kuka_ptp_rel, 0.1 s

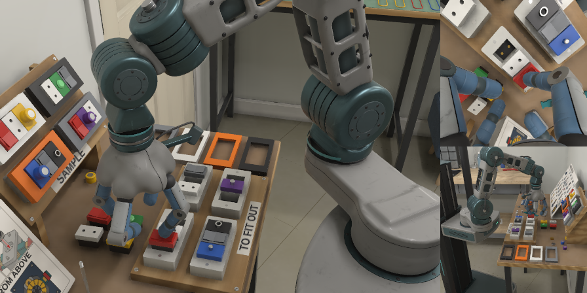R joints 34 -88 13 109 0 58 -53, 404 194 930, 0 0 -100, -30 95 0, 48, tips 0 -33 129, 33 0 158, 0 34 127, -33 0 158. Torso joints 552. Base. Camera 37 584 1453, 41 -70 -58, -86 -51 0

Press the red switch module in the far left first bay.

PTP_REL {A1 0.05, A2 -0.10, A3 0.65, A4 0.56, A5 -0.02, A6 -1.19, A7 0.06}
GRIP(47.7)
